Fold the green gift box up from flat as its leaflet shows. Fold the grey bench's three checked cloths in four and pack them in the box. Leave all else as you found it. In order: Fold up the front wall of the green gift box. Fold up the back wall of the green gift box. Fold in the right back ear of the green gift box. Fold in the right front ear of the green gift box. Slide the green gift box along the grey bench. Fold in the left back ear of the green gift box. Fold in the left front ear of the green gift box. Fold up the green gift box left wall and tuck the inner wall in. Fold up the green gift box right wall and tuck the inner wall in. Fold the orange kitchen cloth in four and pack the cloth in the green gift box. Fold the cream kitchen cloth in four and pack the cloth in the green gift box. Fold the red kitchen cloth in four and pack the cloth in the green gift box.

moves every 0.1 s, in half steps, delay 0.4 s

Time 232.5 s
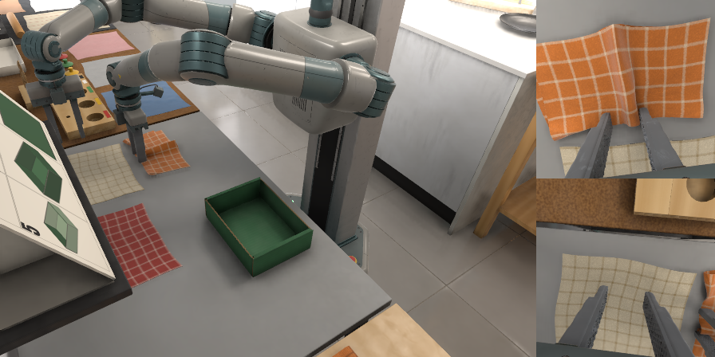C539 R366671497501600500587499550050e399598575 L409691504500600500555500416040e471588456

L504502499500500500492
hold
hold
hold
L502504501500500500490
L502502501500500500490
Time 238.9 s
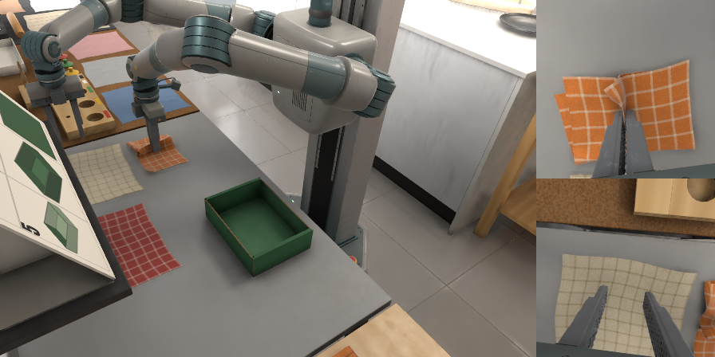C539 R366671497501600500587499550050e399598575 L421688511500600500555500416003e473581457

L502434499e515472498
L505432497e516472496
L505434495e516474494
L507434496e516474494
L509434496e516474494
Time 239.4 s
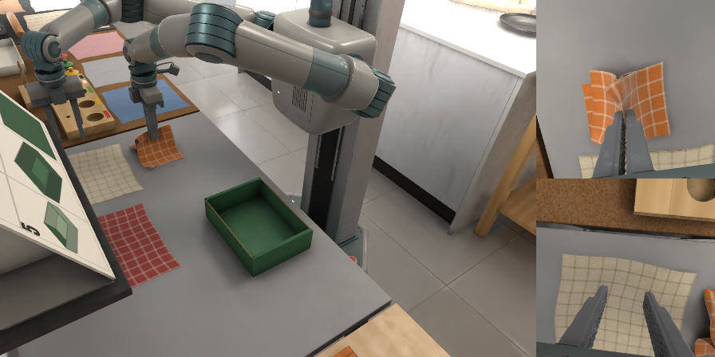C539 R366671497501600500587499550050e399598575 L421676511500600500555500416003e477575456

L510438494e516476494
L510444494e516480494
L508454494e512484495
L507464496e509490496
L505476497e504494499
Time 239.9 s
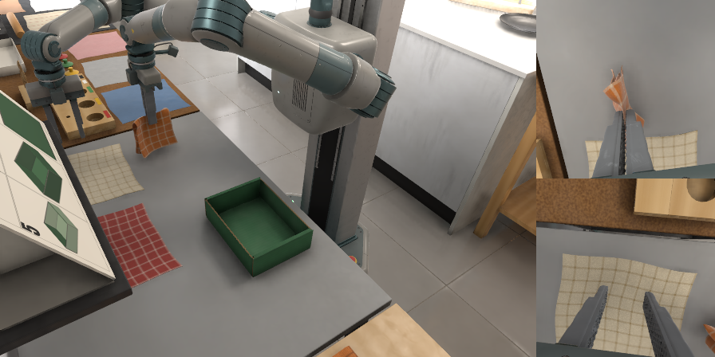C539 R366671497501600500587499550050e399598575 L421662510500600500555500416003e481568455

hold
hold
hold
hold
hold
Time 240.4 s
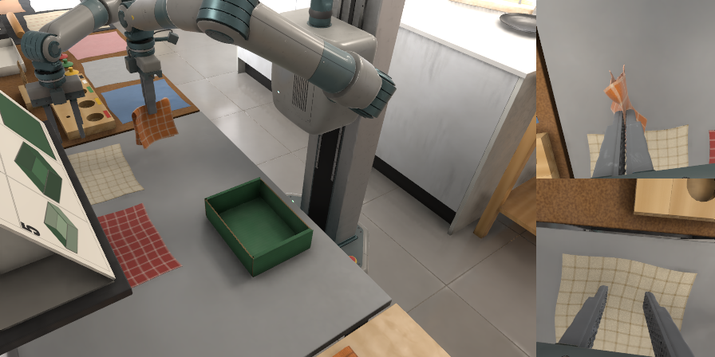C539 R366671497501600500587499550050e399598575 L422654509500600500555500416003e484564454

hold
hold
hold
hold
hold
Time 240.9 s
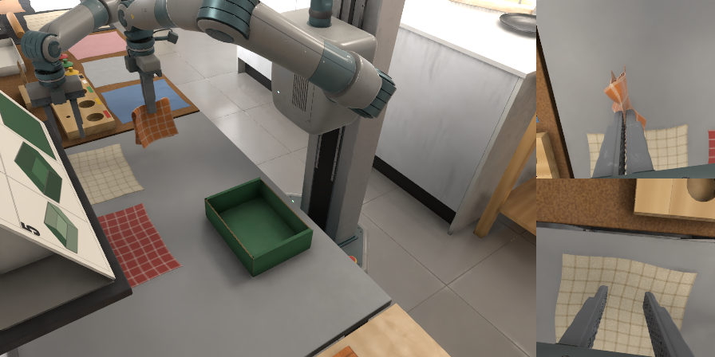C539 R366671497501600500587499550050e399598575 L422654509500600500555500416003e484563454

hold
hold
hold
hold
hold
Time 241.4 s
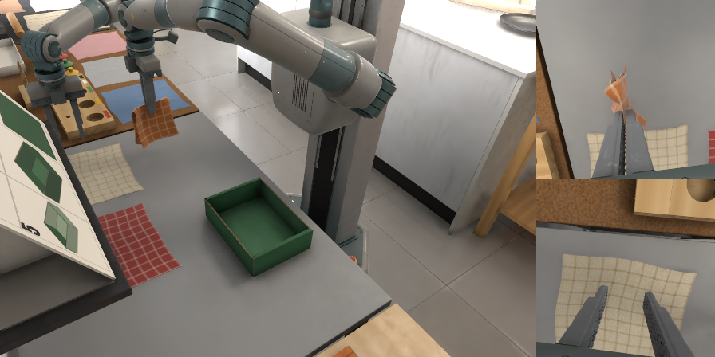C539 R366671497501600500587499550050e399598575 L422654509500600500555500416003e484563454

hold
L516494488
L530490473
L548482453
L560478440e547476436
L571476430e557474428
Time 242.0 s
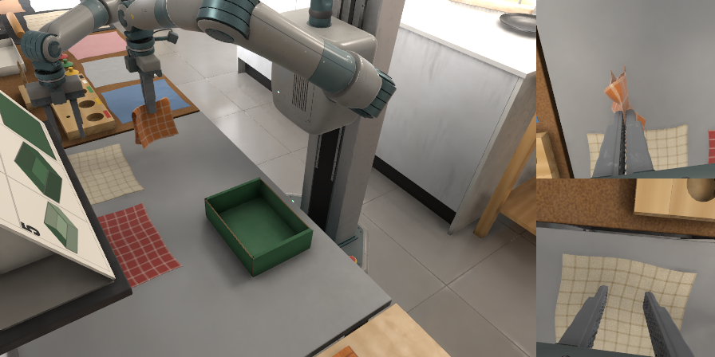C539 R366671497501600500587499550050e399598575 L422654509500600500555500416003e484563454

L576476425e564474426
L579478422e569478423
L582480421e572482424
L582484421e572488424
L582488421e576492425
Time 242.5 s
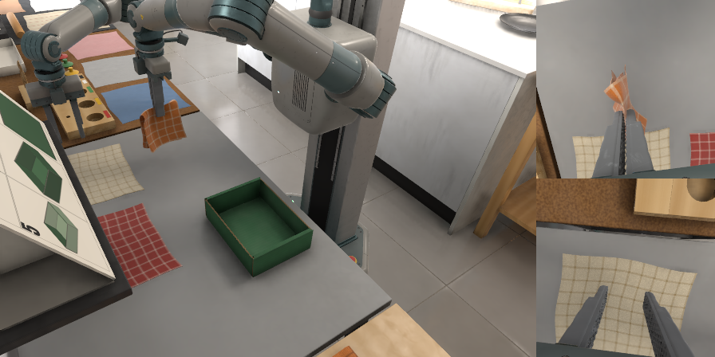C539 R366671497501600500587499550050e399598575 L431651500499600500555500416003e492559444

L582492421e578496426
L584494421e580500428
L584496421e584502430
L586496422501498498500e587506433
L585498424
